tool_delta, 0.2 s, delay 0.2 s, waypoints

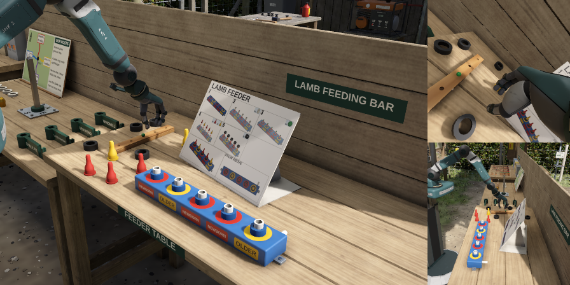R -214 581 1449, 0 100 0, 69 0 73, 34, tips 15 22 125, 24 72 125, 7 71 126. Base. Camera 698, 0 41 91, 100 -1 0

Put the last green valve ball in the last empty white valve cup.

R591530527500500484501t500500500i500500501m500500500 B499500500
